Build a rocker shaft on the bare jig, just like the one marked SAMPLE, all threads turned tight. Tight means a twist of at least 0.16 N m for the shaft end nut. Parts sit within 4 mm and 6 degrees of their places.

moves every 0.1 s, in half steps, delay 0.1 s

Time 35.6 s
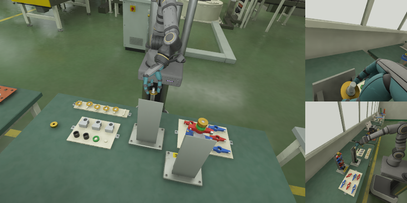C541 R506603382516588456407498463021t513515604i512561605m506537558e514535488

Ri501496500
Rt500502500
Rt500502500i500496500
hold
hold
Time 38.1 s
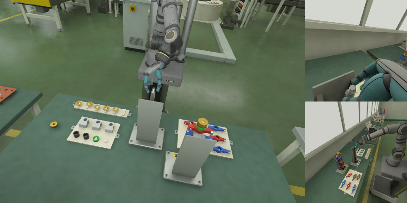C541 R506601382514588455406498466018t513519604i513560605m506537562e514535488

R500490500500516500500
R500490500500516500500
R500490500500516500500
R500490500500516500500
R500492500500516500500
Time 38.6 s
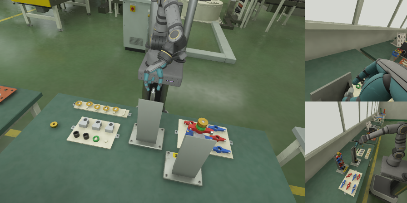C541 R507599382510588454403498476018t513519604i513560605m506537562e515535486

R500490500500518500500
R500490500500518500500
R500490500500518500500
R500490500500516500500
R500492500501516499500
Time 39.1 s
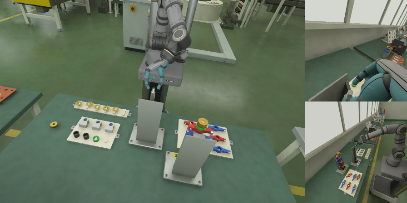C541 R507597382505588453401498486018t513519604i513560605m506537562e515536484

R500490500500516500500
R500492500500516500500
hold
hold
R499498499
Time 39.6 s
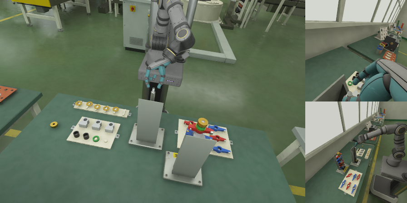C541 R507596382500588453400498497018t513519604i513560605m506537562e516537482

hold
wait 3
Rt500494500i500506500
Rt500493500
hold
hold
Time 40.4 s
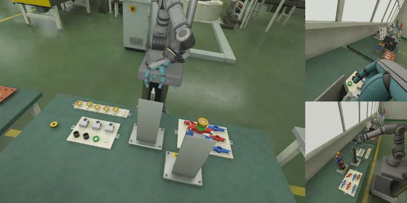C541 R507595382500588453400498497023t513515604i513564605m506537562e516537482

Rt500499500
hold
R497496511
R496492530
R505500549500498500500
R524520562500492500500
R545548557499484501500
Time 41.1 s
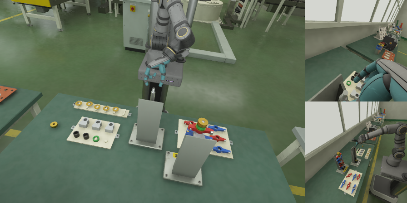C541 R507595384500588453400498497027t513512604i513566605m506537562e516536485

R566576541497476503500
R581596525496472504500
R589608514496470504500
R594614510496468504500
R594614510496468501500
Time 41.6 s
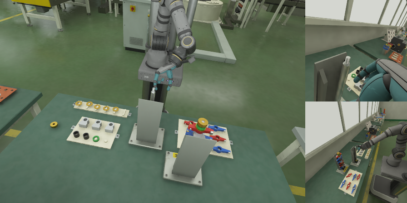C541 R519608393504587451402495483027t513512604i513566605m506537562e517535489

R594614510496466501500
R594614510496468501500
R594616510494468503500
R594614510494468503500
R594614510494466503500
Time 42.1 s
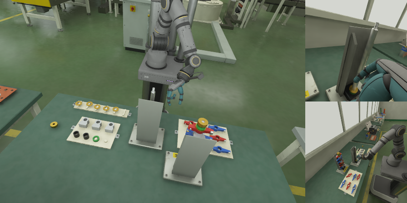C541 R537630395512586450407492463027t513512604i513566605m506537562e522539477

R594614510494466503500
R591612510494468503500
R589610508494468503500
R581600508496472501500
R568584507496476501500
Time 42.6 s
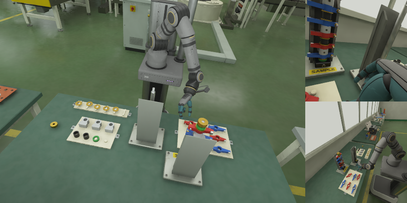C541 R553649396520585451416489446027t513512604i513566605m506537562e532551462

R547560506499482501500
R527534504
hold
hold
hold
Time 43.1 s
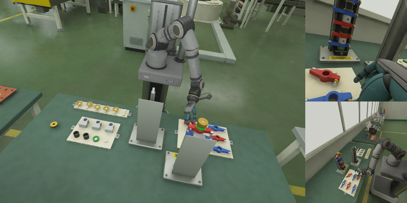C541 R565663397525584452424486436027t513512604i513566605m506537562e538560456

hold
hold
hold
hold
R497498497
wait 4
R508508491499500499500
R518520481
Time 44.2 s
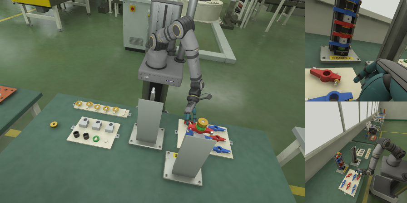C541 R565663397525584453425486436027t513512604i513566605m506537562e538560456

R526534475497498500500
R525542474
R518546481
R510546487
R506534494
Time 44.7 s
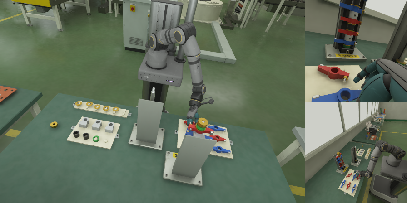C541 R569669393526584452425486435027t513512604i513566605m506537562e541567453

hold
hold
hold
hold
R497504500t499505500i500495500
R497506500
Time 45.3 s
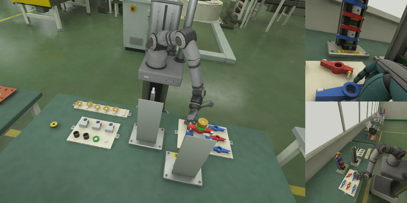C541 R570673393526584452425486435026t514513604i513566605m506537562e542570452

Ri500500501
Rt499504500i500501500
Rt499504500
R497504497
R497504497t498501500i500497500
Rt499505499i501492499m500500498
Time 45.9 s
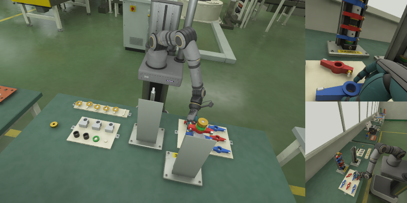C541 R570673393526584452425486435021t514518604i513567605m506537562e542571452

Rm500500497
hold
Rt499506499m500500498
R499500499t499507499i501491499m500500498
R499484499t499508499i501490499m500500498
R496464499
R480440498t500511497i501488498m500500498
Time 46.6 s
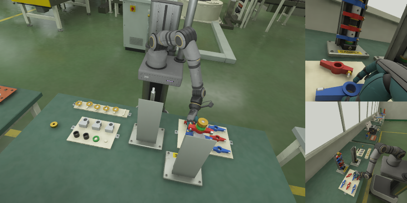C541 R570673393526584452425486435017t514519604i514561605m506537558e542570452

R462420496t500513497i500490498
R442402497t501514497i501489498m500500498
R426388496i501488497m500500498
R416378494t502514496i502486496m500500498
R411374495t502516496i502483496m500500498
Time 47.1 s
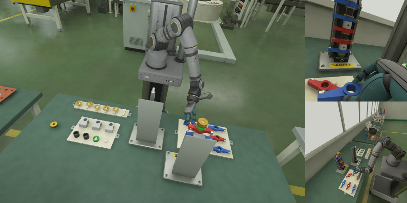C541 R563659392526584452425486435014t513522604i513560605m506537556e535558457

R411374495500502500500t502518495m500501498
R411374495i502482495
R411374495
R411372495
R411372495
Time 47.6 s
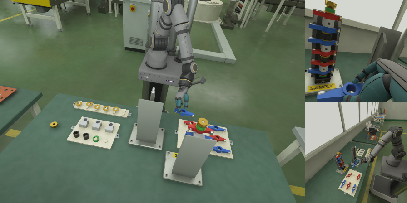C541 R546635391526584452425486436014t513522604i514559605m506538553e524541474

R411372495
R412374493
R412374493
R412372493
R411376492
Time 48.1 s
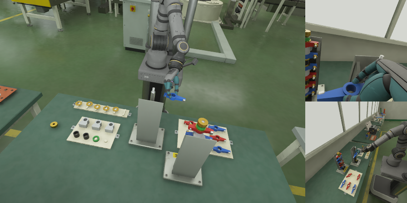C541 R530611390526584452425486436014t513522604i514559605m506538553e517534494

R403390482
R400416471
R409454462
R424488460
R450506471
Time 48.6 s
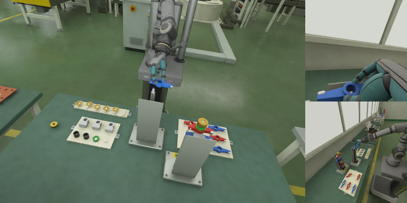C541 R511592385526584452425486436014t513522604i514559605m506538553e515533501

Rt503518495
hold
hold
hold
R499500499
hold
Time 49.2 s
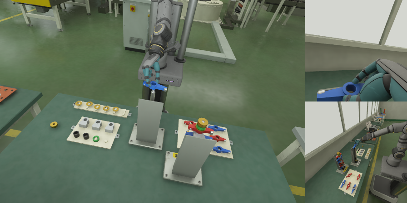C541 R506593383526584452425486436014t513522604i514559605m506538553e514533498

R499500499496498496500
R499500499493496490500
R499502499490492485500
R499500499488490483500
R499502499488490480500
R497500500488492483500
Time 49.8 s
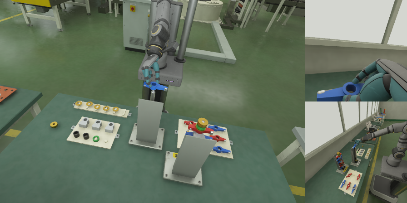C541 R506593382532580449426488434014t513522604i514559605m506538553e514533498

R497500500490494487500
hold
hold
R499498499
hold
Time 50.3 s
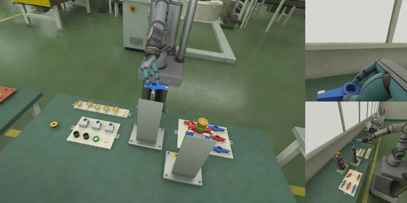C541 R507593382540574446428489432014t513522604i514559605m506538553e513533499

hold
hold
hold
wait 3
R499504501500504500500
R497510503500508500500
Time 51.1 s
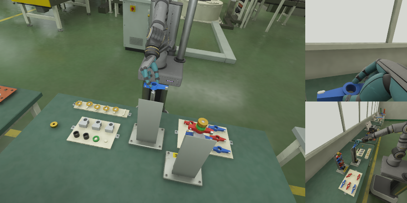C541 R506593382540574446428489432014t513522604i514559605m506538553e513533499

R497518503e510502496
R499522501500508500500e507498490
R500524500e504490484
R500534500
R500534500
